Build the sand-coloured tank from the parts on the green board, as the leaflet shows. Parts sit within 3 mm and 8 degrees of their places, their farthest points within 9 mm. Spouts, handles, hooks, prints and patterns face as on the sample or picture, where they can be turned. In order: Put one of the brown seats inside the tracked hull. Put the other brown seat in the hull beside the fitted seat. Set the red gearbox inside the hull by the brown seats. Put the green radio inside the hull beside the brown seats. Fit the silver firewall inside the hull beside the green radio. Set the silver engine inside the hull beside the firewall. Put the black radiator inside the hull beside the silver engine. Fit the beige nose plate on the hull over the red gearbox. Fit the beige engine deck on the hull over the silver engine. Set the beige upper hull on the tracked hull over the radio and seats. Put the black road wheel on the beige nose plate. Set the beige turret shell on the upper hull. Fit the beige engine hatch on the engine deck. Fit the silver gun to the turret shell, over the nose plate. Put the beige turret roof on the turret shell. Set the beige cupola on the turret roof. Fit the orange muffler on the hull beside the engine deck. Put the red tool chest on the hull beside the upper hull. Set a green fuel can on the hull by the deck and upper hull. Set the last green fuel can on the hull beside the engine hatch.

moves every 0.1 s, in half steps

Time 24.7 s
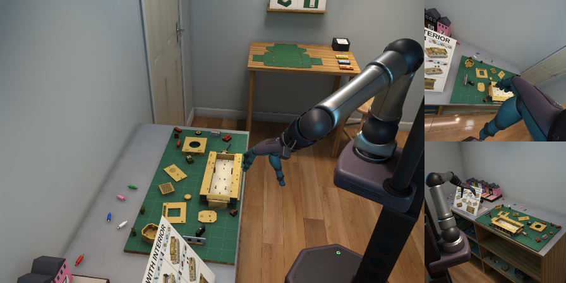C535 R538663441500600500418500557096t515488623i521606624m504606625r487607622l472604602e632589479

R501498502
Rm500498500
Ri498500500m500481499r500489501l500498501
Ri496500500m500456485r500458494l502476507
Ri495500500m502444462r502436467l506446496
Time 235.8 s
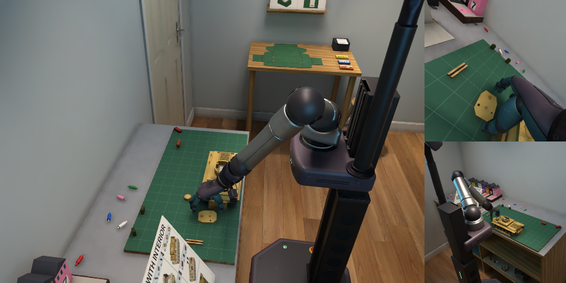C535 R496737475500600500400500503080t515499624i523595626m507594625r490540566l479539560e562611449

R502530495
R502526499
R501518502
hold
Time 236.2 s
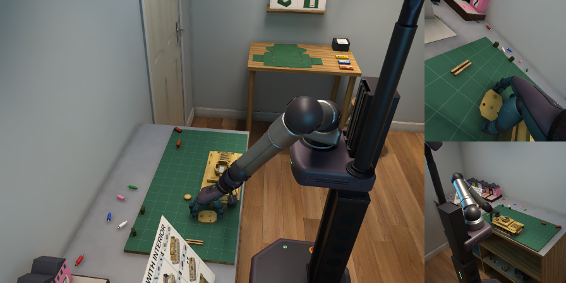C535 R496741474500600500400500503080t515499624i523595626m507594625r490540566l479539560e561616447

R503502501
Rt500508501i500495500m500494501
Rt500512501i500489500m500488501
Rt500511500
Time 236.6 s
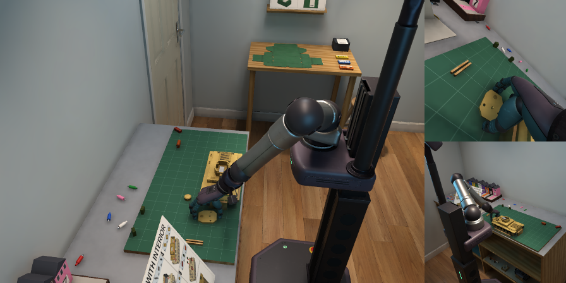C535 R496741474499600500400499504076t515502624i523592626m506593625r490540566l479539560e561617446

Rt500502500i500502500m500499500
Rt501505500i500501500m500500499r500500499l500500499
Rt501508500i500498500m500498499r500500497l500500497
Rt501507500i500497500l501500497
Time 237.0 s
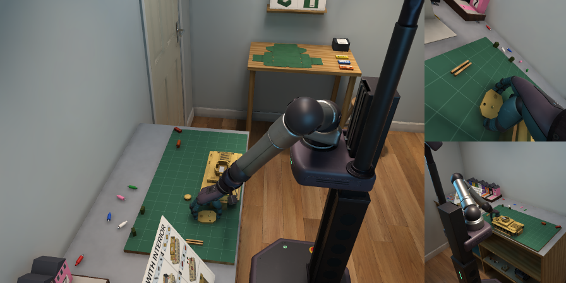C535 R496741474499600500400499503066t515507625i523589626m506589625r490540565l479539559e561616446

Rt501509500i500495500m500494500r500500497
Rr500500497l501501497
hold
Rr500500497
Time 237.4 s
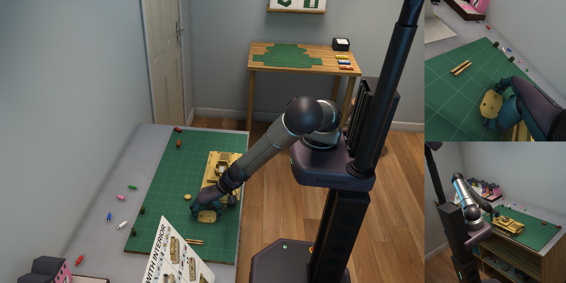C535 R496741474500600500400500503065t515508625i524587626m506587625r490540560l479540555e561616447

Rt501510500r500501497l500500498
hold
R504494503r500501498l500500498
R504476503500498500500
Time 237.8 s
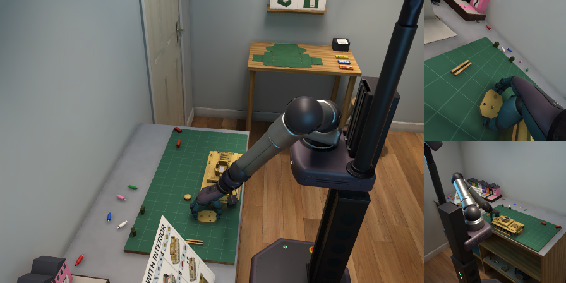C535 R496741474500600500400500503064t515508625i524587626m507587625r490541558l479540553e561616447

R503450505500492500500m500495500r499501498l500501499
R503426507500480500500e511422550
R505416511500470500500
R507418514500460500500t500509500r500501499l500501499
